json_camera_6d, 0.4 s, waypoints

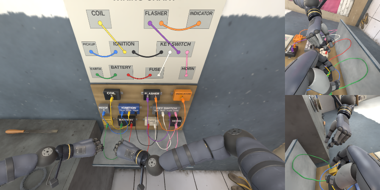R -112 281 616, -32 13 94, -90 -36 -26, 12, tips 15 28 124, 15 66 125, 6 44 74, -10 40 66, -22 39 60. L -235 278 617, 15 22 96, -98 12 12, 15, tips 15 -26 124, 15 -68 125, 6 -44 74, -10 -40 66, -22 -39 60. Base. Head 0 39. Camera 742, 0 -78 -62
{"right": {"position": [-0.112, 0.281, 0.616], "rotation": [-0.300, 0.925, -0.234, -0.897, -0.357, -0.260], "gripper": 0.012, "thumb": [0.015, 0.028, 0.124], "index": [0.015, 0.066, 0.125], "middle": [0.006, 0.044, 0.074], "ring": [-0.010, 0.040, 0.066], "little": [-0.022, 0.039, 0.060]}, "left": {"position": [-0.235, 0.278, 0.617], "rotation": [0.092, 0.967, -0.237, -0.985, 0.123, 0.122], "gripper": 0.015, "thumb": [0.015, -0.026, 0.124], "index": [0.015, -0.068, 0.125], "middle": [0.006, -0.044, 0.074], "ring": [-0.010, -0.040, 0.066], "little": [-0.022, -0.039, 0.060]}, "base": [0.000, 0.000, 0.000], "head": [-0.008, 0.672]}

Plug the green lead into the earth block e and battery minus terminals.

{"right": {"position": [-0.045, 0.321, 0.566], "rotation": [-0.299, 0.925, -0.235, -0.897, -0.356, -0.261], "gripper": 0.014, "thumb": [0.015, 0.026, 0.124], "index": [0.015, 0.067, 0.126], "middle": [0.006, 0.044, 0.074], "ring": [-0.010, 0.040, 0.066], "little": [-0.021, 0.039, 0.060]}, "left": {"position": [-0.235, 0.318, 0.567], "rotation": [0.088, 0.967, -0.240, -0.985, 0.121, 0.123], "gripper": 0.014, "thumb": [0.015, -0.025, 0.124], "index": [0.015, -0.068, 0.125], "middle": [0.006, -0.044, 0.075], "ring": [-0.010, -0.040, 0.066], "little": [-0.021, -0.039, 0.060]}, "base": [0.000, 0.000, 0.000], "head": [-0.008, 0.673]}
